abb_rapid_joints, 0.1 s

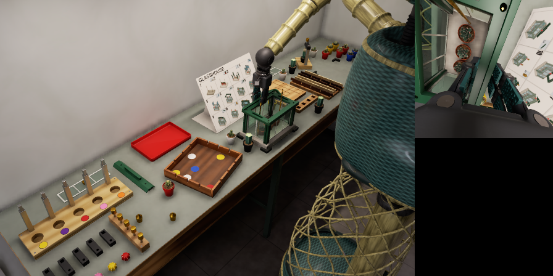R joints 112 22 52 115 -83 -56 -8, 619 1 173, 2 0 -100, 100 4 2, 29. Torso joints 806. Base. Camera -307 1243 1134, 57 -54 -62, -69 -72 0
MoveAbsJ [112.1,22.4,52.5,115.4,-82.9,-56.3,-8.1], vmax, fine, tool0;
g_MoveTo 28.7;
Set_torso [805.6];
Set_base [0.0,0.0,0.0];

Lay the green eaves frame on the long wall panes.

MoveAbsJ [111.9,22.4,52.5,115.2,-82.5,-56.4,-8.5], vmax, fine, tool0;
g_MoveTo 0.0;
Set_base [0.1,0.0,0.0];
